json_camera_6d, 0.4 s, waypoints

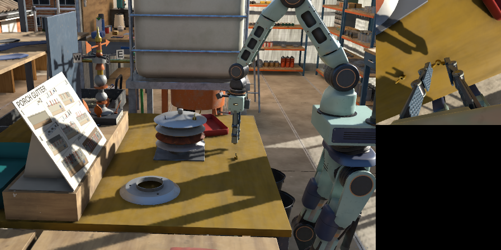R 200 48 1833, -1 95 32, 26 -30 92, 33. Base. Camera 1548, 1 -95 -31
{"arm": {"position": [0.200, 0.048, 1.833], "rotation": [-0.966, -0.093, 0.243, 0.260, -0.301, 0.917], "gripper": 0.033}, "base": [0.000, 0.000, 0.000]}

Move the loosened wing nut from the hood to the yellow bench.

{"arm": {"position": [0.200, 0.061, 1.837], "rotation": [-0.966, -0.092, 0.242, 0.259, -0.302, 0.918], "gripper": 0.022}, "base": [0.000, 0.000, 0.000]}
